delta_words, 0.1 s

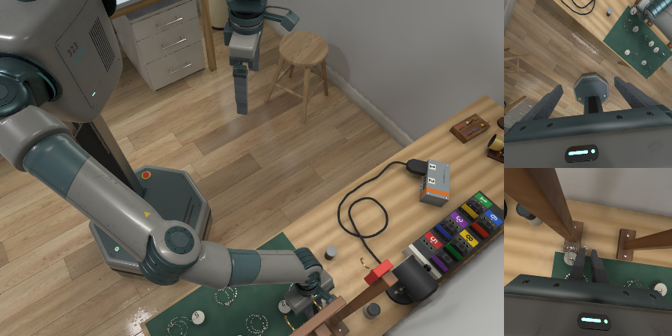R 176 1087 157, 21 93 -31, -82 0 -57, 14. L -12 599 585, 0 100 0, -19 0 -98, 128. Camera 1849, 0 86 52, 100 1 0

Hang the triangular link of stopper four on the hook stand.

R right 1 down 2 near 1 L right 0 tipaway 0
